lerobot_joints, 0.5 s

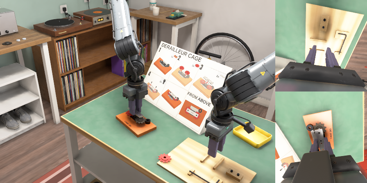R joints 51 4 -112 63 -50 -24 53, 343 -12 911, 0 0 -100, 100 10 0, 21. L joints -6 52 -41 93 -42 -39 12, 237 351 918, 0 0 -100, 97 25 0, 33. Torso joints 751. Base. Camera 830 819 1539, -45 -75 -49, -86 51 0
{"right_j1.pos": 50.7, "right_j2.pos": 3.6, "right_j3.pos": -112.4, "right_j4.pos": 62.9, "right_j5.pos": -50.0, "right_j6.pos": -24.4, "right_j7.pos": 52.8, "right_grip.pos": 23, "left_j1.pos": -6.1, "left_j2.pos": 52.1, "left_j3.pos": -41.4, "left_j4.pos": 92.5, "left_j5.pos": -42.1, "left_j6.pos": -39.4, "left_j7.pos": 11.6, "left_grip.pos": 35, "t1.pos": 750.7, "forward.pos": 0.0, "left.pos": 0.0, "turn_left.pos": 0.0}

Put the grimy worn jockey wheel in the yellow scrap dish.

{"right_j1.pos": 57.3, "right_j2.pos": 22.1, "right_j3.pos": -114.4, "right_j4.pos": 83.5, "right_j5.pos": -49.3, "right_j6.pos": -26.1, "right_j7.pos": 52.9, "right_grip.pos": 0, "left_j1.pos": 2.2, "left_j2.pos": 38.0, "left_j3.pos": -43.7, "left_j4.pos": 94.2, "left_j5.pos": -54.0, "left_j6.pos": -54.5, "left_j7.pos": 18.8, "left_grip.pos": 61, "t1.pos": 750.6, "forward.pos": -0.1, "left.pos": 0.1, "turn_left.pos": 0.0}
